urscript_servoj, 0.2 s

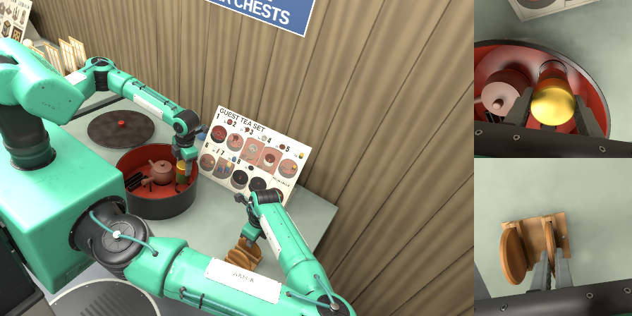R joints 106 77 -119 126 -96 76 138, 434 -379 85, 1 1 -100, 100 0 1, 7. L joints 93 18 -97 104 91 -84 66, 507 -10 129, 0 1 -100, -33 -94 -1, 55. Torso joints 624. Base. Camera -119 -559 929, 67 35 -66, 57 -81 15
servoj([1.8434, 1.3442, -2.0833, 2.1946, -1.6674, 1.3215, 2.4127]) # right
rq_move(239) # right
servoj([1.6146, 0.3157, -1.6873, 1.8157, 1.5820, -1.4645, 1.1571]) # left
rq_move(127) # left
set_torso([0.624])
set_base([0.000, 0.000, 0.0000])

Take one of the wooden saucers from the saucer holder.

servoj([1.8415, 1.3441, -2.0851, 2.1946, -1.6709, 1.3197, 2.4139]) # right
rq_move(255) # right
servoj([1.5798, 0.3109, -1.7082, 1.8109, 1.5408, -1.4399, 1.1621]) # left
rq_move(158) # left
set_base([0.000, 0.000, -0.0005])
